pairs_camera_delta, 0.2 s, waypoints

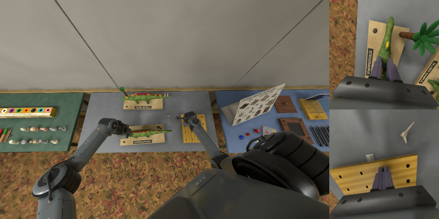R 186 129 995, 0 37 93, -2 -93 37, 3. L -285 189 860, 0 36 93, -8 -93 36, 18. Base. Camera 996, 0 -36 -93

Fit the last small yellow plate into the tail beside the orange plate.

R: position x=+1 y=-1 z=-1 rotation rx=+0.1 ry=+0.0 rz=+0.0 grip=-3 | L: position x=+1 y=+4 z=+4 rotation rx=-0.4 ry=-0.3 rz=+0.1 grip=-1
